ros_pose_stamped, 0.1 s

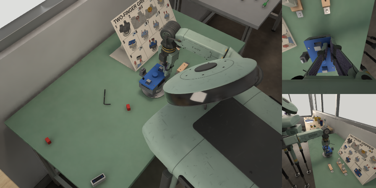R 517 -246 116, 0 0 -100, -100 -4 0, 7. Base. Camera -106 454 1173, 45 -39 -80, -65 -76 0
pose: {position: {x: 0.5171, y: -0.2458, z: 0.1162}, orientation: {x: 0.722, y: -0.692, z: 0.001, w: 0.002}}
gripper: {position: 0.0067}
base: {forward: 0.0000, left: 0.0000, turn_left: 0.000}

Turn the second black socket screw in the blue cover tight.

pose: {position: {x: 0.5178, y: -0.2464, z: 0.1162}, orientation: {x: 0.537, y: -0.844, z: 0.000, w: 0.002}}
gripper: {position: 0.0045}
base: {forward: 0.0000, left: -0.0002, turn_left: 0.000}
